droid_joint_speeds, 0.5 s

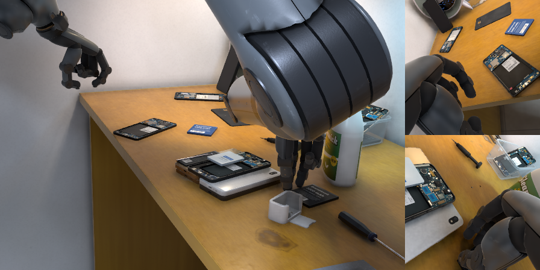R joints -5 47 -39 110 6 -47 45, 463 -230 21, -2 -2 -100, 99 15 -2, 16, tips 17 31 124, 25 63 125, 6 63 124, -13 40 66. L joints 8 80 -57 127 5 -44 78, 440 259 102, 0 0 -100, -100 9 0, 14, tips 17 -25 108, 26 -68 109, 6 -44 75, -13 -41 67. Torso joints 722. Base. Camera -295 -581 377, 77 55 -32, 59 -81 4

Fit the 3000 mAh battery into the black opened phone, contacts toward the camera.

[-0.02, 0.04, 0.03, 0.08, 0.03, -0.04, 0.00, 0.76, -0.002, -0.007, -0.002, 0.000, 0.007, 0.001, 0.000, 0.008, -0.001, 0.000, 0.000, 0.000, -0.01, 0.01, 0.00, 0.00, -0.01, 0.00, 0.01, 0.85, 0.000, 0.000, 0.000, 0.000, 0.000, 0.000, 0.000, 0.000, 0.000, 0.000, 0.000, 0.000, 0.000, 0.000, 0.000, 0.000]
